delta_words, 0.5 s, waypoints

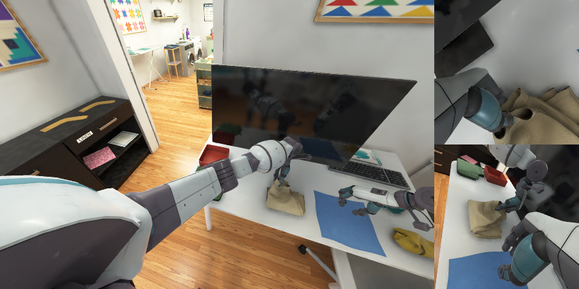R 598 650 286, -1 100 0, -57 0 82, 29, tips 21 33 153, 30 83 154, 6 83 154. L 374 762 483, -22 74 -63, -16 -67 -73, 0, tips 21 -47 154, 30 -66 156, 5 -62 153. Base. Head 25 43. Camera 1081, 0 68 73, 100 0 0

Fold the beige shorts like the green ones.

R right 0 open 1t500500500i500500500m500501500 L right 0 open 10t500504499i501491499m501488501 B500500500
